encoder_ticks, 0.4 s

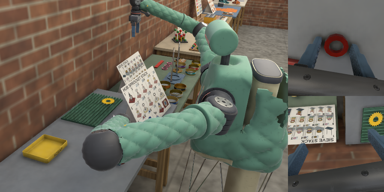R joints 142 77 -116 104 -73 112 -153, 609 -591 1261, 0 0 -100, 0 100 0, 110. L joints 105 54 -125 140 78 -69 76, 487 201 835, 0 1 -100, 17 99 1, 52. Torso joints 617. Base. Camera 188 1299 1738, 16 -88 -44, -98 -20 4
3668,2929,729,3226,1213,3322,304,110,3241,2659,628,3638,2930,1264,2915,52,617,0,0,2048

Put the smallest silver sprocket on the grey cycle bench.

3669,2930,730,3226,1213,3322,304,110,3258,2661,643,3646,2958,1252,2912,52,617,0,0,2048
